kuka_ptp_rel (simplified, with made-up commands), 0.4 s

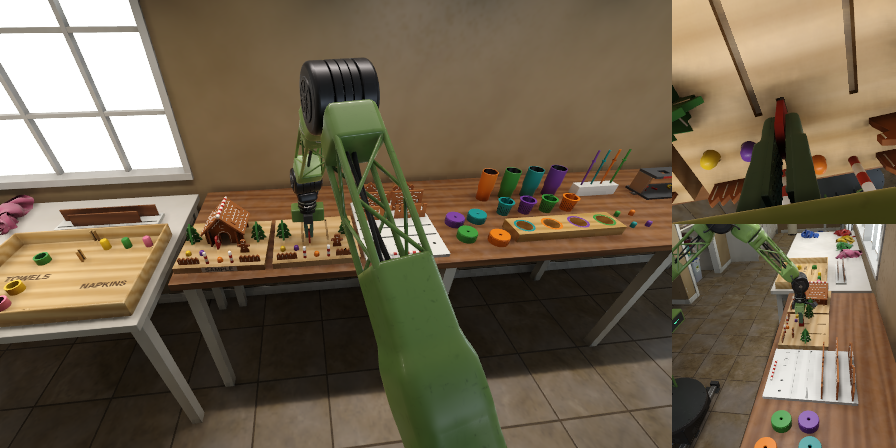R joints -12 50 92 0 38 13, 920 188 34, 0 0 -100, 0 -100 0, 6. Torso joints 615. Base. Camera 26 185 757, 80 -9 -60, -11 -99 0

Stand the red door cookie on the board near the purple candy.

PTP_REL {A1 0.01, A2 0.56, A3 0.09, A4 0.00, A5 -0.66, A6 0.00}
GRIP(0.0)
